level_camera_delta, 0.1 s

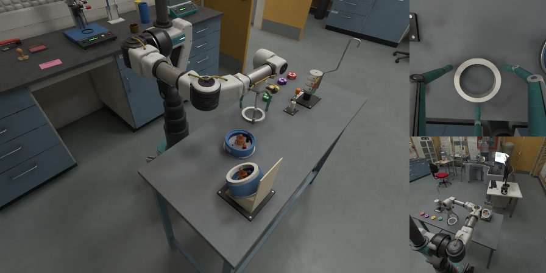R 254 745 910, 0 100 0, -95 0 -33, 137, tips 0 -75 200, 65 37 200, -65 37 199. Base. Camera 767, 0 71 70, 100 0 0

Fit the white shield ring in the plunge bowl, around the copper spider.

R500506500500500500501t500500500i500500500m499501500 B500500500
